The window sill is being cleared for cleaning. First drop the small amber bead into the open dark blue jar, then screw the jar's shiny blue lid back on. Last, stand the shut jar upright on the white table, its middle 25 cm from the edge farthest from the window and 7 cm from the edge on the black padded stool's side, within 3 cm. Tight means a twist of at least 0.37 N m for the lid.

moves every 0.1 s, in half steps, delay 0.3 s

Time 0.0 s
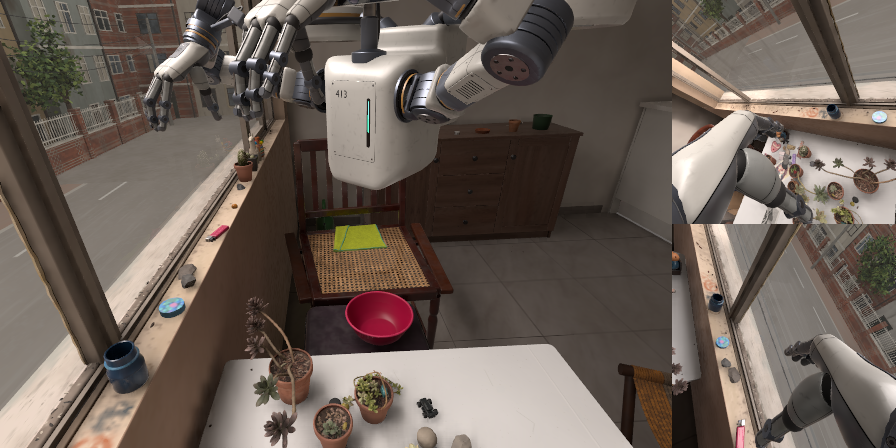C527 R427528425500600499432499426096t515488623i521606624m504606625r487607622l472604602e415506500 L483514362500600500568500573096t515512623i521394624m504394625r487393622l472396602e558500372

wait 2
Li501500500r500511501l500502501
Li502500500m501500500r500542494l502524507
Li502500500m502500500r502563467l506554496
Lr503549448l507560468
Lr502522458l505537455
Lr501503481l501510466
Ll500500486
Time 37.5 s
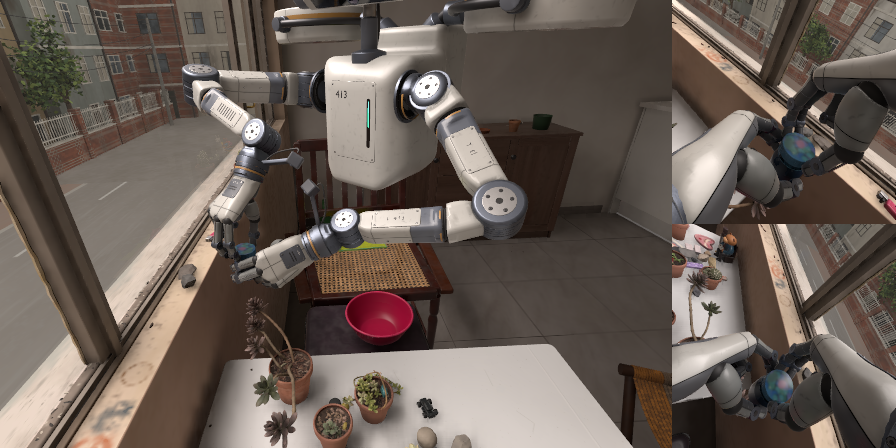C527 R450586398501600500437501422034t514521624i525571625m506570625r490541557l478541552e420517467 L451596399426547548554500584040t516482624i524428625m506426625r490457556l478458551e564562381

R503500500502592501500 Lt502469491i498515496m500515495
R503500500503588500500e551502449 Lt501474494i499513497m500512496
R503498500501568498500e540486463
R503496500500548500500e528488477
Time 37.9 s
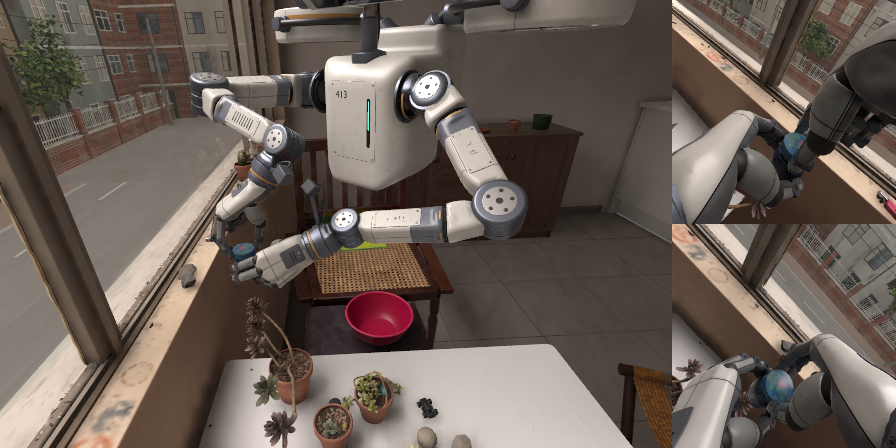C527 R450586399500600500402500481034t513521624i524571625m505569624r490542556l478542551e429520453 L452596399426547548554500584040t516482624i523427625m506426625r490457556l478458551e564562381

R500498500500538500500 Lt502471492i498514496m500514496
R501502498500536500500 Lt502467490i498516496m499515495
R501498498500536500500t507535488m500485495r500501500 Lt502469491i498515496
R503498500500536500500e511524491 Lt502468491i498516496
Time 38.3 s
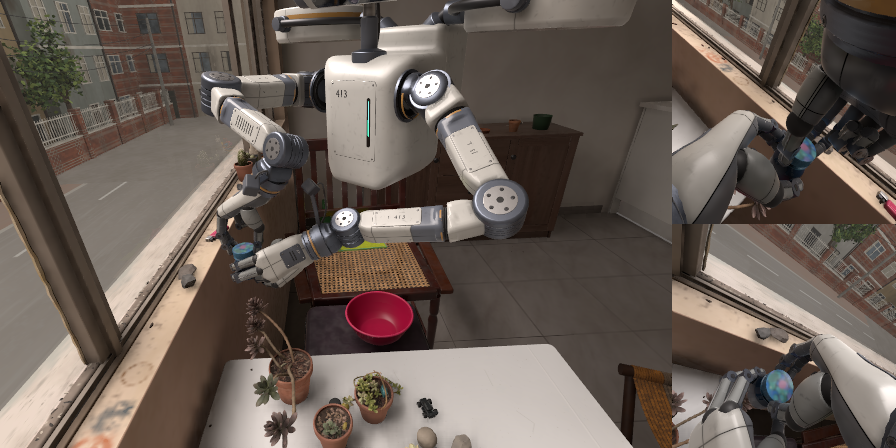C527 R451586399500600500404500528034t513521624i525571625m505569625r490542556l478542551e437520445 L452596399426547548554500584040t516482624i524428625m507426625r490457556l478458551e564561381

R500498500500528500500 Lt503465489i498518495m500517494
R500500500500518500500t510534488i496480494m500484494
R500500500500494500500 L500500500500500500500
Rt512535488
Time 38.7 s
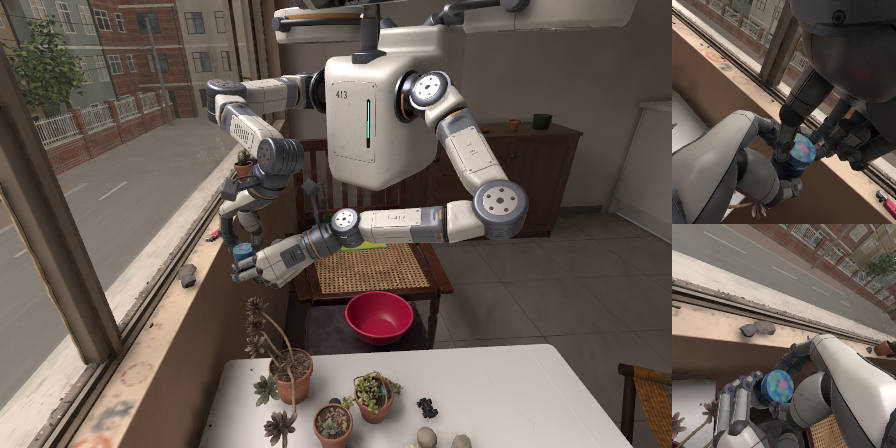C527 R451586399500600500415499552033t511522624i525570625m506570625r490543556l478542551e441523442 L452596399426547548554500584039t515481624i523428625m506426625r490457556l478458551e564562381

R500498500
hold
hold
R500498500500508500500
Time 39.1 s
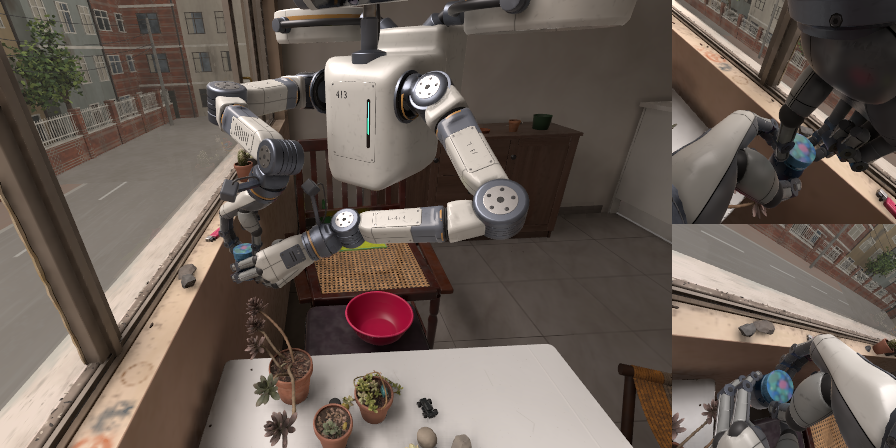C527 R451587399499600501414499551034t512521624i524571625m506570625r490543556l478542551e441524442 L452596399426547548555500584039t514481624i524428625m507426625r490457556l478458551e564561380

R500500500500514500500
R500500500500514500500
R500500500500514500500t512535488 Lt506466489m499519494
R500500500500516500500
R500500500498516499500
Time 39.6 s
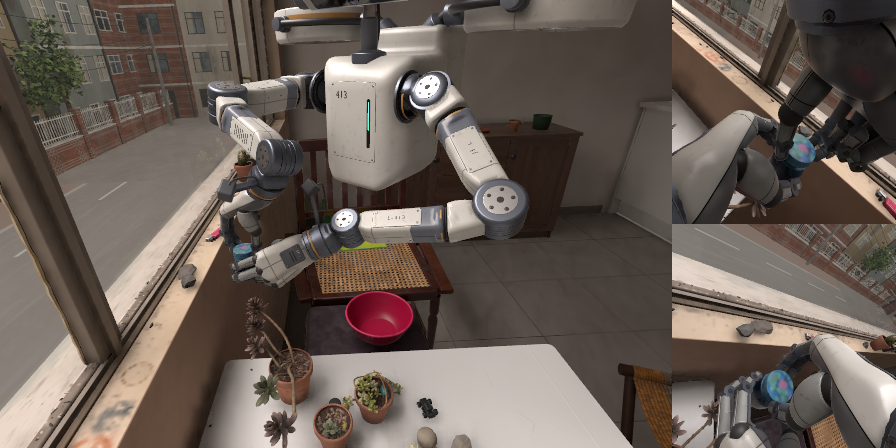C527 R451586399499600501416499554034t512521624i524570625m506570625r490543556l478542551e441525441 L452596399426547548555500584039t514480624i524427625m507426625r490457556l478458551e564561380

R500500500500516500500
R500498500500516500500
R500498500500512500500t513536487i497479494
R500500500500508500500 Lt508467490i497519495m499520493
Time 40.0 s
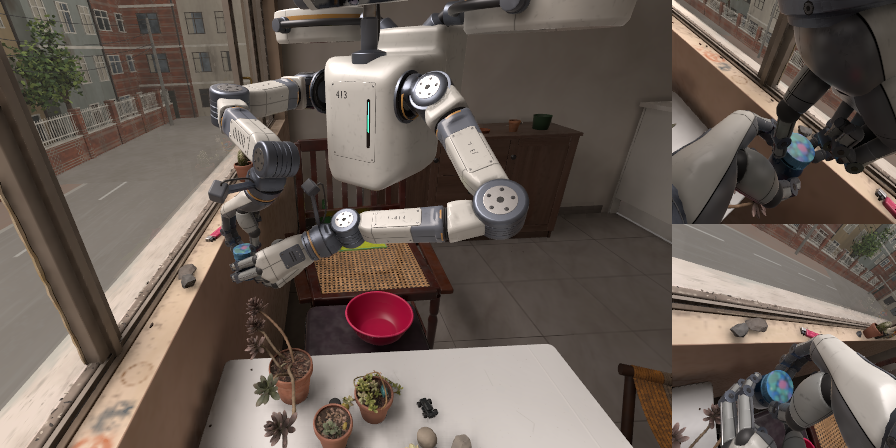C527 R451586399500600500422499562034t512521624i524571625m506570625r490543556l478542551e442525441 L452596399426547549555500583039t514480624i524427625m506425626r490457556l478458551e564561380

R498500499500508500500
hold
R500498500500506500500 L500500500500496500500
R500498500500508500500
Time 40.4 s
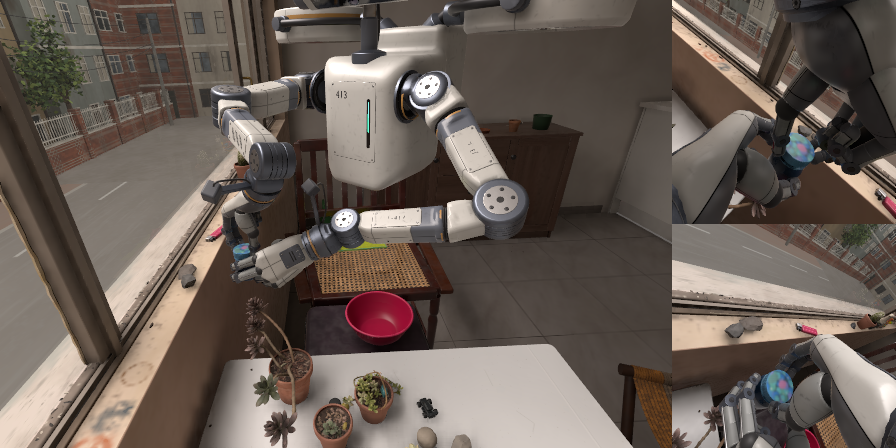C527 R451586399499600501427499568034t512521624i525570626m506570625r490543556l478542551e443526440 L452596399427547549555500583039t514479624i524427625m506425626r490457556l478458551e564561380

R500500500500508500500t514536487
R500500500500498500500 L500500500500498500500
hold
hold
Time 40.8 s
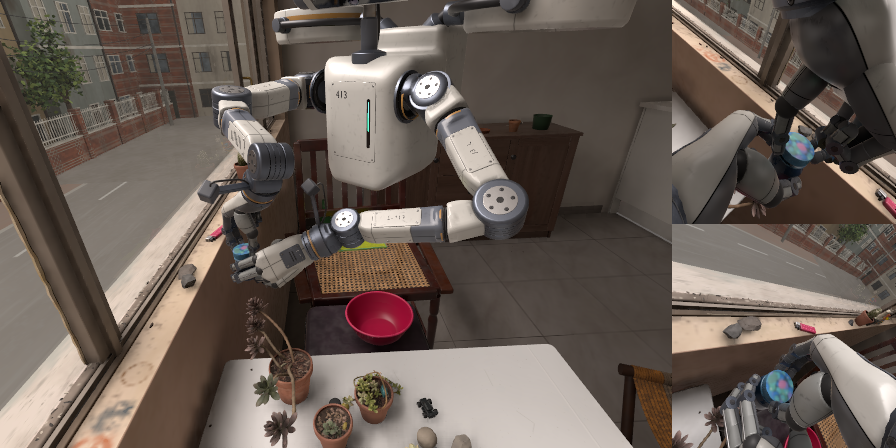C527 R451586398499600501429499570034t512521624i525570626m507570625r490543556l478542551e444526440 L452596399426547548555500584038t515479624i523427626m506425626r490457556l478458551e564561380

Rt514536487
hold
R500500500500504500500
R500500500500510500500
R500500500500514500500
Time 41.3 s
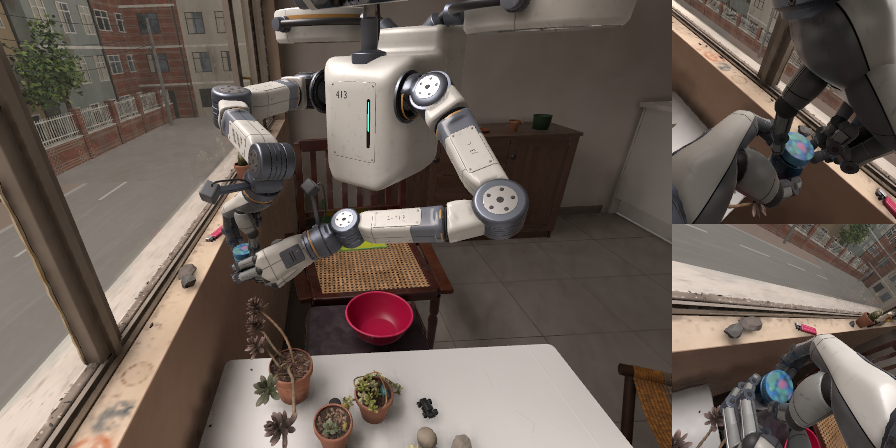C527 R451586398499600501428499569034t513521624i525570626m507570625r490543556l478542551e444526440 L452596399427547549555500583038t515479624i523427626m506426626r490457556l478458551e564561380

R500500500500514500500t515536486
R500500500500512500500e505494497
R500500500500508500500
hold
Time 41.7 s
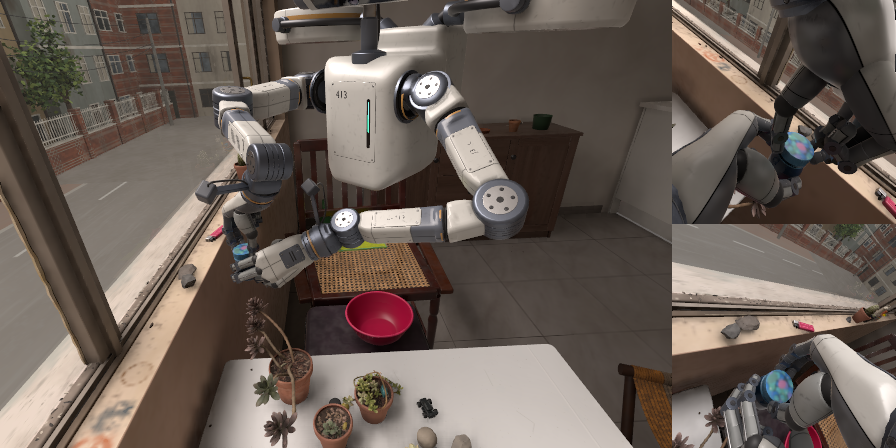C527 R451586398499600501431499573034t513521624i525570626m507570625r490543556l478542551e444526440 L452596399427547549555500583038t515479624i523427626m506426626r490457556l478458551e564561380

hold
R500500500500492500500t513535487m499485494 Lt506469491i498518495m500519493
R500500500500482500500t510526493i497485496m499489496 Lt506472492i499517495m500517493
R499500502500486500500t503509499i499495499m500496499 Lt505473493i499516496m500516494
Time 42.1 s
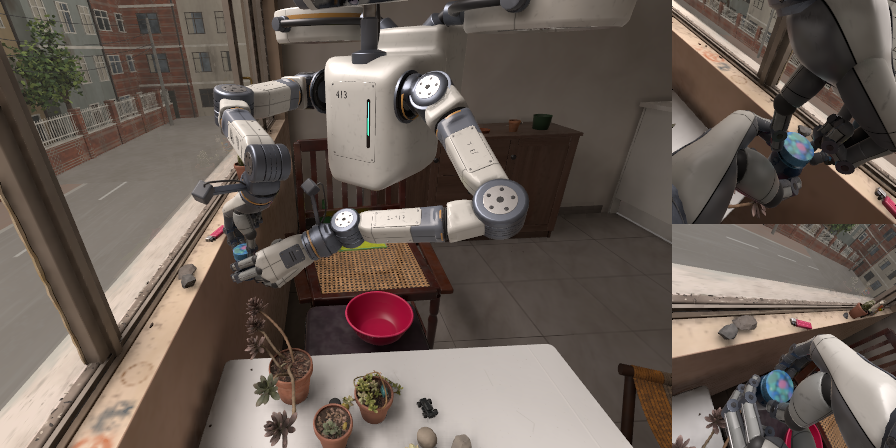C527 R451586398499600501434499575034t515521624i525570626m507570625r490543556l478542551e445526439 L452596399427547549555500583038t515479624i523427626m506426626r490457556l478458551e564561380

Rt499499500i500501500m500501500 Lt505475493i498515496
Rt499498499i500503500m500504500 Lt504475494i498514496m499515495
R500500500t501496499i500505500m500505500 Lt503475494m499514495
Rt502493499i499509499m500509500r500498503l501498502 Lt500483497i499510498m500510497
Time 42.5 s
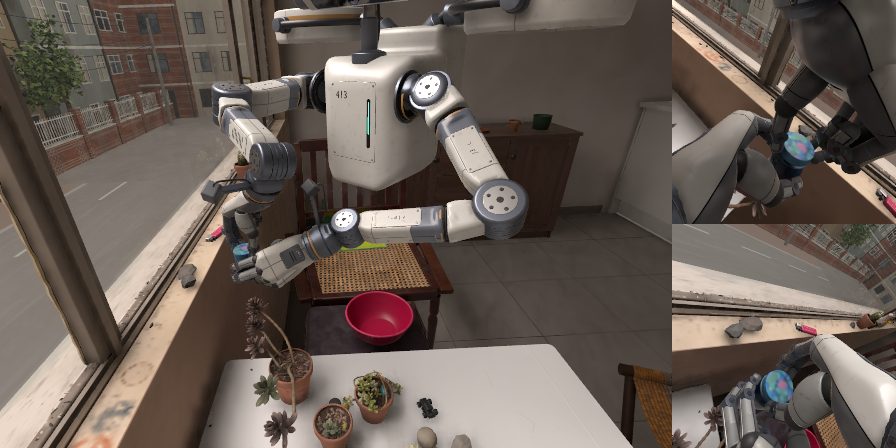C527 R451586399499600501427499568036t515519625i525571626m506570625r490543556l478542551e444525440 L452596399426547548555500584038t516480624i524428625m507426625r490457556l478458551e564561380

Rt501495500i499507499m500506500r500499503l501497503 Lt499483497i499508499m500508498
Rt500498501i499503500r500498507l500498505
Rt500501500r500500504 Li499508498
Rt500502500r500500504l501500503
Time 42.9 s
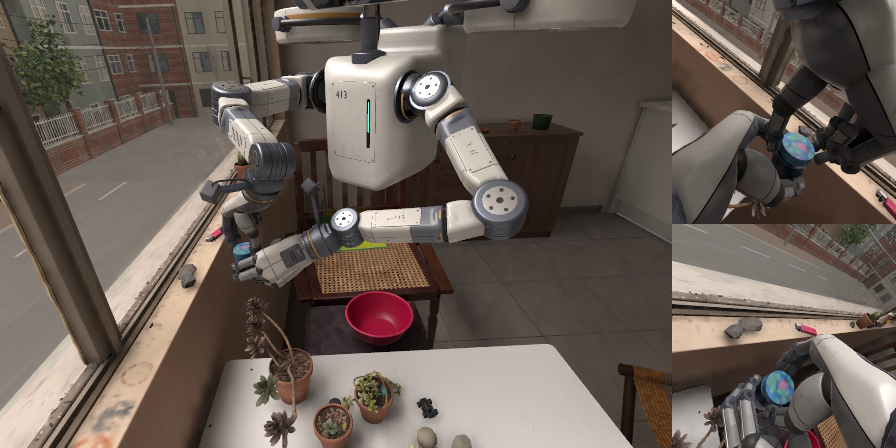C527 R451586399499600501427499569050t515513624i524578625m506578625r490542558l478540552e444525440 L452596399426547548554500584039t518482625i523428625m506427625r490457556l478458551e564561381

Rr500500502l501500502 L500500500500502500500
Rr500500502
Rr500500502l500500502
R500498500t500497500i500503500m500503500 Lt499483497
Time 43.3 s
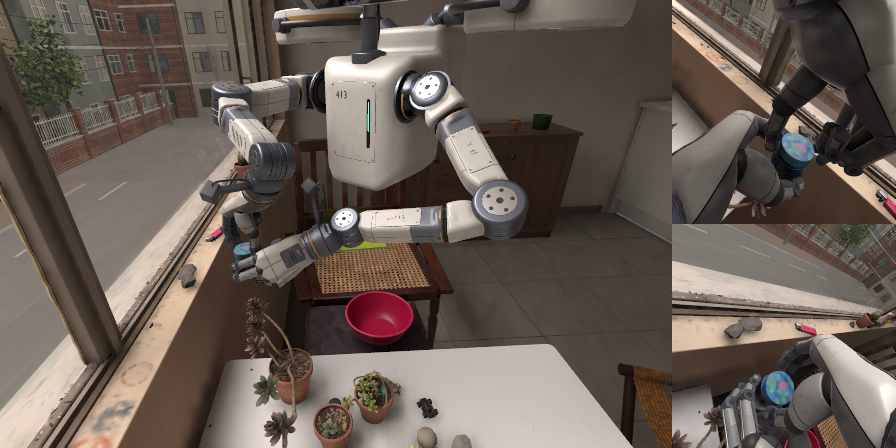C527 R451586399499600501427499569051t515514624i524580625m506579625r490541563l479539557e444525440 L452596399426547548554500584039t517482625i523428625m506427625r490457556l478458551e564562381

R500484500r500499501
R499466502 L504500498
R493450505e492462506 L521502497
R485442511e488444514 L543506492
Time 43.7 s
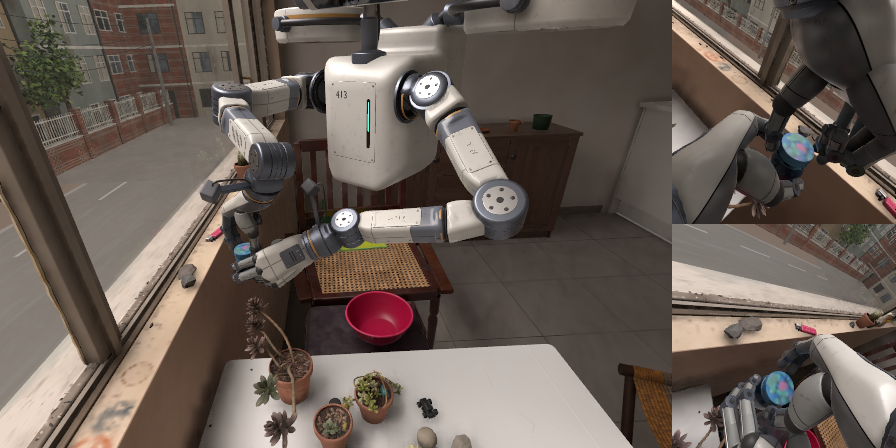C527 R451586399499600501427499569053t515513624i524581626m506581625r490541565l478539559e444525440 L452596399426547548555500584039t516482625i523428625m506427625r490457556l478458551e564561380

R477442520e482440521 L570510486500498500500
R474450525e479444527 L591514483500494500500
R479466522e485460521 L596516482500488500500t500481496
R485478514e493472515 L597518485502482501500t500477495i499510498m500510497e580472542
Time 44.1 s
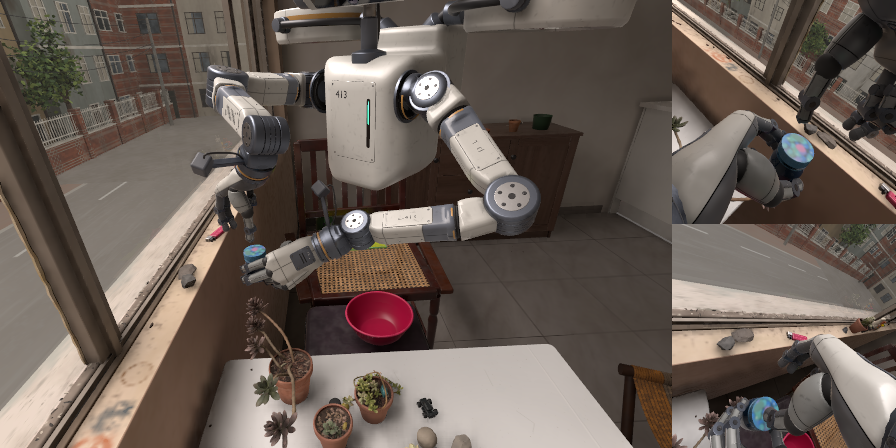C527 R449575400499600500427499568056t515511624i524582625m506582625r490540566l478539559e442517441 L458597398426547548555500584039t516482625i523429625m506427625r490457556l478458551e569560381

R492488506 L580516487502484501500t501475494i499511498m500512496
L557510491499488502500
L541508495499490502500
R500500500 L539508494502490501500t501477495i499510498m500511497
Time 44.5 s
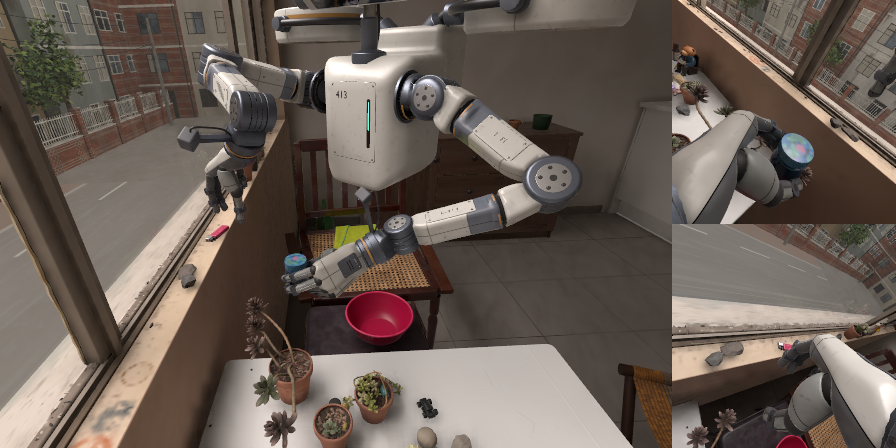C527 R445568404499600500427499568056t515511624i524582625m506582625r490540566l478539559e439507446 L479601394422547541546500589039t515482625i523429625m506427625r490457556l478458551e587554388

L541510493502492501500t501483497i499507499m500508498
L548512493500490500500
L556516490500486500500i499507498
L562516489500486500500m500509497
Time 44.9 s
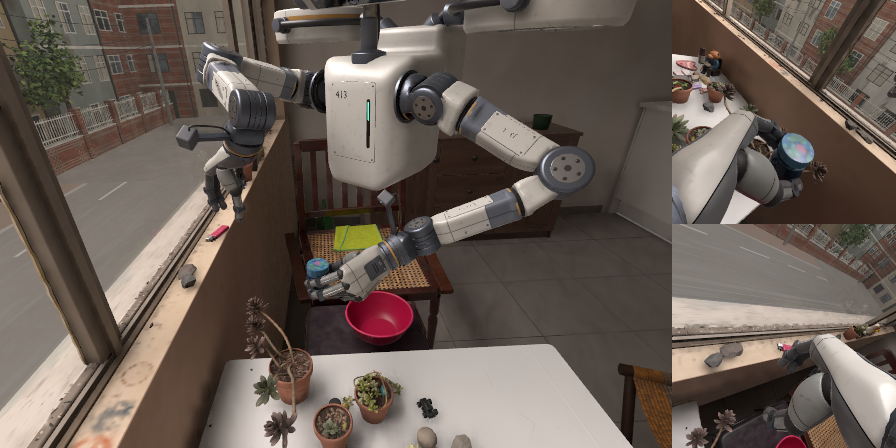C527 R445568404499600501427499568056t515511624i524582625m506582625r490540566l478539559e439507446 L489602393419547535539500592039t515482624i524429625m506427625r490457556l478458551e596552396

L569520487500484500500
L574524487500482500500e501534659
L576526488501482498500e484524636
L583528486500480500500e470518622
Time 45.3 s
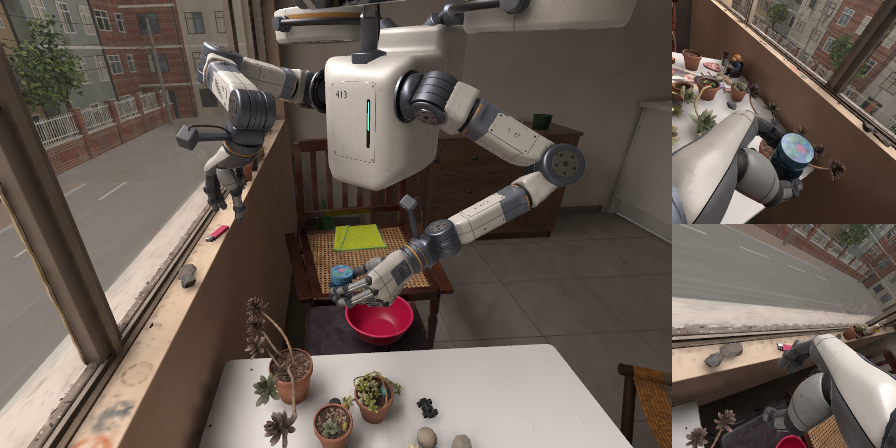C527 R445568404499600501427499569056t515511624i524582625m506582625r490540566l478539559e439507446 L501605390416547527531500595039t515482625i523428625m506427625r490457556l478458551e605556417

L594538485500476500500e456518610
L598544487500474500500e450520589
L597552488502474501500
L590558487502472501500t501481496
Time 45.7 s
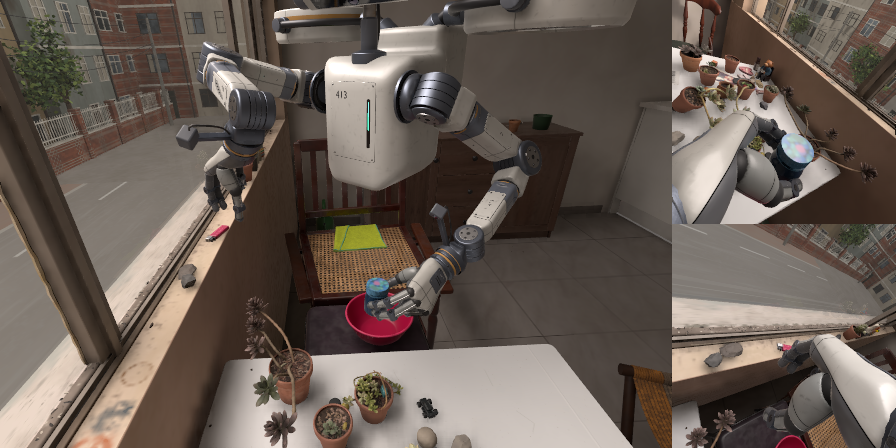C527 R445568404499600501427499569056t515511624i524582625m506582625r490540566l478539559e439507446 L518611387413547514516500599039t515482625i523428625m506427625r490457556l478458551e603562449

L587562487500472500500t501483497
L577566490500472500500t501481496
L569572490500472500500t501483497
L552568492500480500500t501480496i499508498m500510497
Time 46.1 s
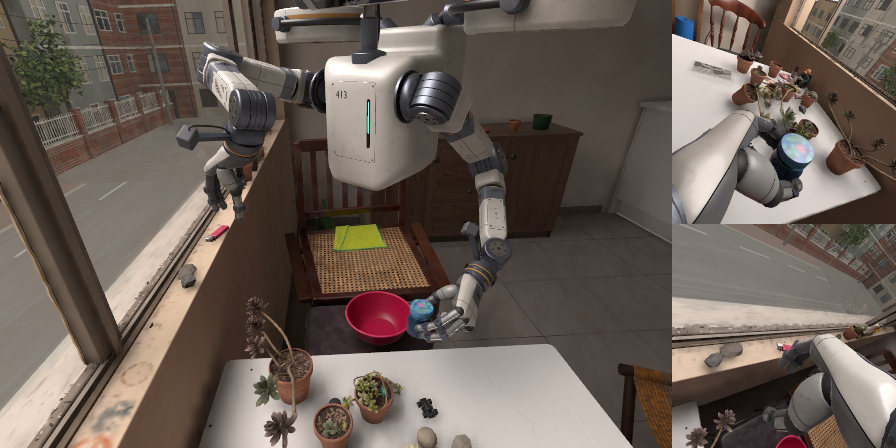C527 R445568404499600501427499569056t515511624i524582625m506582625r490540566l478539559e439507446 L539623383412547496496500600039t515482624i523428625m506426625r490457556l478458551e592567464

L539560494t502478495i499510498m500511497
L528548495501498498500t502475494i499511498m500512496
L522540495
L514526496
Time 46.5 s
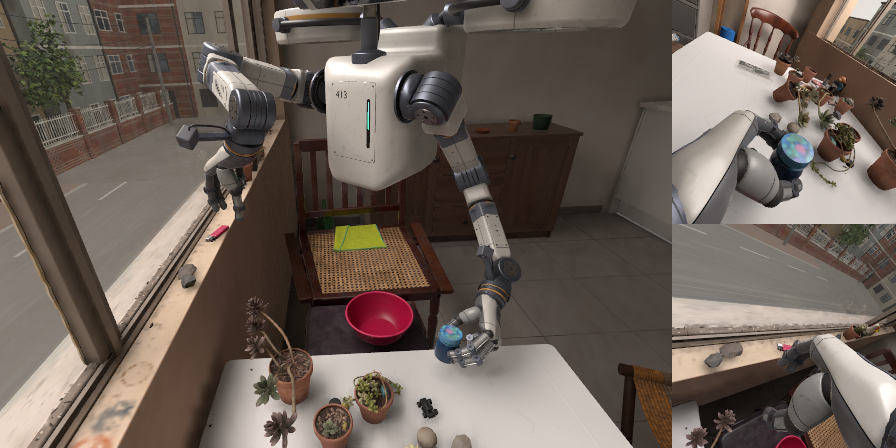C527 R445568404499600501427499569056t515511624i524582625m506582625r490540566l478539559e439507446 L553638381413546481479500598039t515482624i523428625m506427625r490457556l478458551e583575464

L505510497t502478495i499510498m500511497
Lt501483497i499507499m500509498
hold
hold
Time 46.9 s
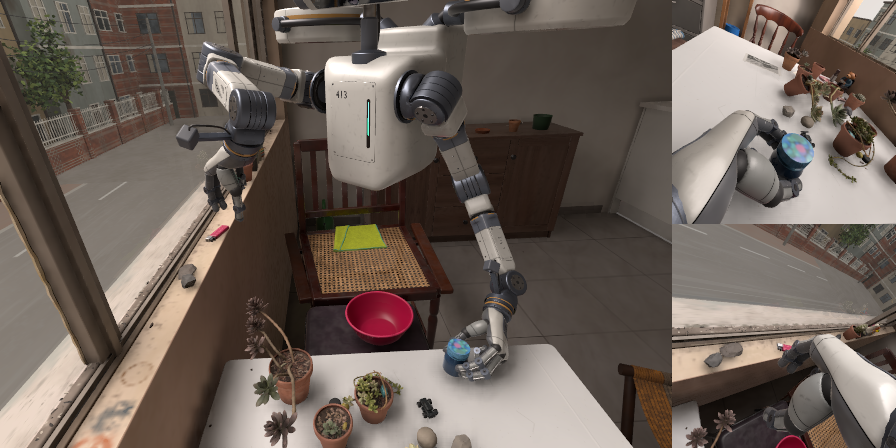C527 R445568404499600501427499569056t515511624i524582625m506582625r490540566l478539559e439507446 L557645380414547481478500598039t515481624i524429625m507427625r490457556l478458551e581579458

L499502502500500497500i499508498
L500504503
L500506503500500494500
L500508500500500494500
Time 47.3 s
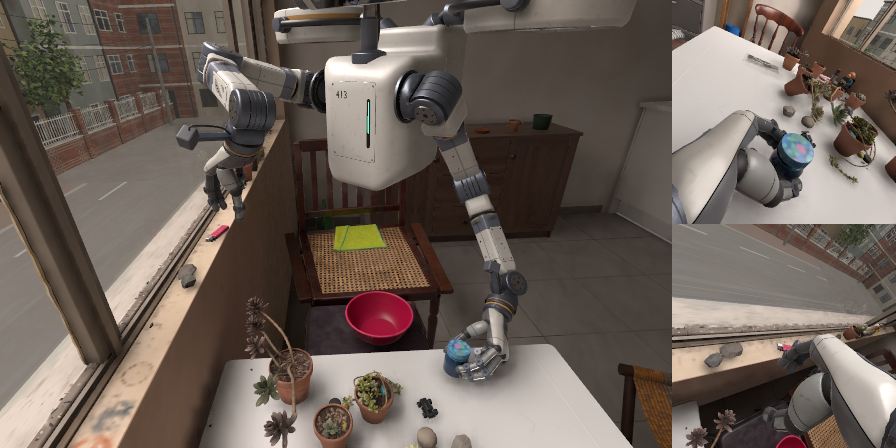C527 R445568404499600501427499569056t515511624i524582625m506582625r490540566l478539559e439507446 L557645380414547481479500598039t515481624i524428625m507426625r490457556l478458551e581579457

L500508500501500496500
L500508500500500497500
L500508500
L500508500
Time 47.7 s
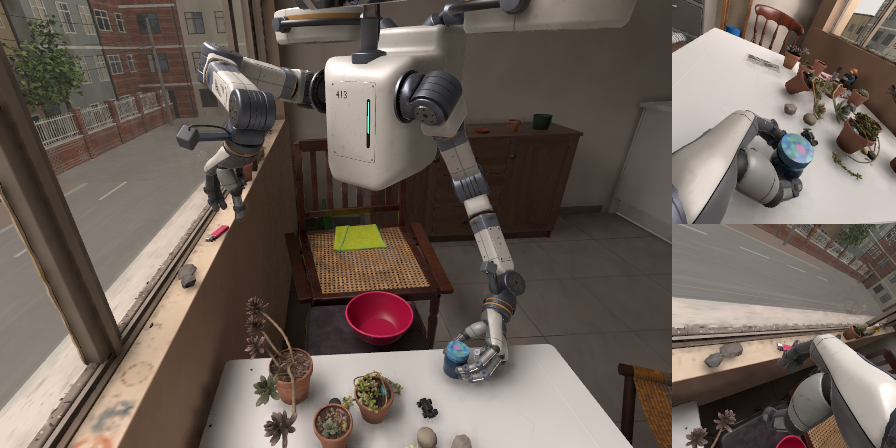C527 R445568404499600501427499569056t515511624i524582625m506582625r490540566l478539559e439507446 L557647380416550481478501598039t515482624i524428625m507426625r490457556l478458551e581579458

L500498500t502480496i498508498m499510497
Lt501480496
hold
hold
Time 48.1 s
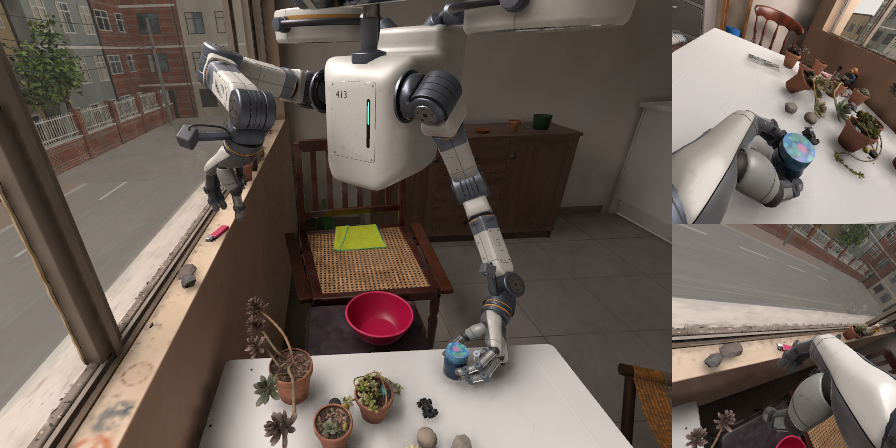C527 R445568404499600501427499569056t515511624i524582625m506582625r490540566l478539559e439507446 L557647380416551481479502598039t516482625i524428625m507427625r490457556l478458551e580579457

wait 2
Lt500490498i500504499m500505498
Lt500499500i500501500m500501500
Lt500502500i500498500m500498500
Lt500504500i500496500m500496500
Lt500508500i500490500m500490500r500501502l500501501
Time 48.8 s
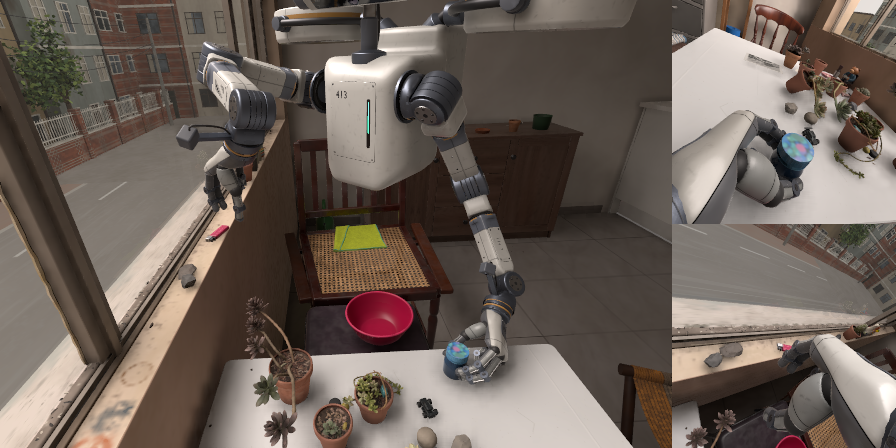C527 R445568404499600501427499569056t515511624i524582625m506582625r490540566l478539559e439507446 L557647380416551481478501598040t516482625i523428625m506426625r490457556l478458551e581579458

Li500491500r500504503l501503503
Lt499504500m500495500r500501505l500501504
Lt499500500r500501504l500501503
L509498502t499501500i500497500m500498500r500499505l500499504
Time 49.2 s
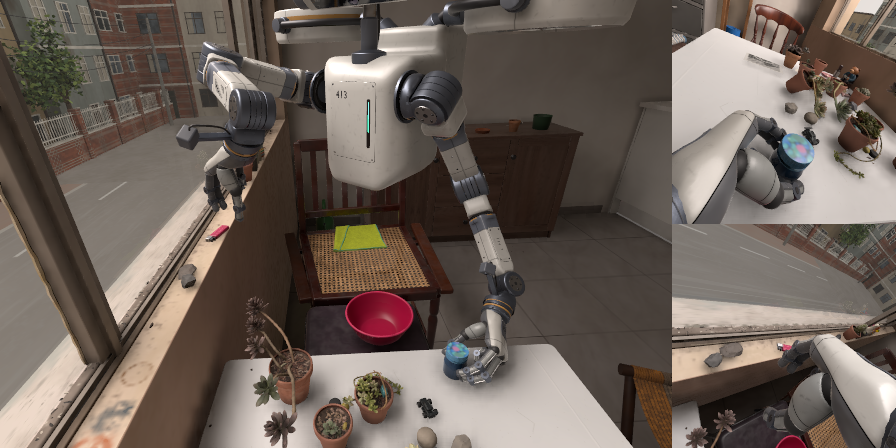C527 R445568404499600501427499569056t515511624i524582625m506582625r490540566l478539559e439507446 L557647380416551481478501598050t516487625i523423625m506421625r490457556l478458551e580579458

L525492505t500501500r500501505l501501504
L538486508m500499500l501501504
L546480511r500500502
L548474512r500500501
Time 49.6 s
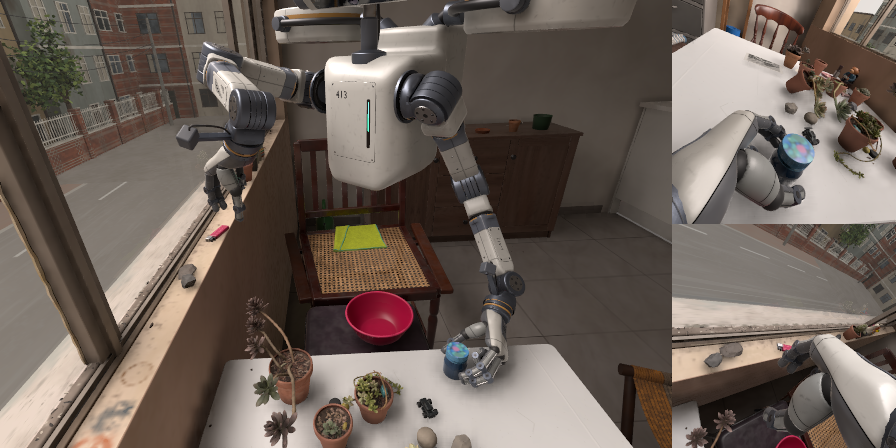C527 R445568404499600501427499569056t515511624i524582625m506582625r490540566l478539559e439507446 L558647380416551481479501598060t515491625i523416625m506416625r490459562l478460556e581579458

L549466510
L545466509
L535474509
L520484504
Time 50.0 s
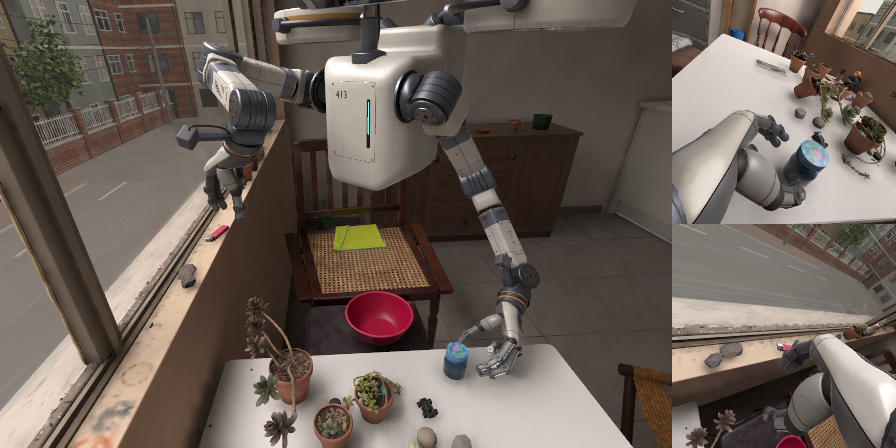C527 R445568404499600501427499569056t515511624i524582625m506582625r490540566l478539559e439507446 L567643382416551481479501598062t515491625i523415625m506415625r490460566l479461560e585575459

L507492501
hold
hold
L500502500
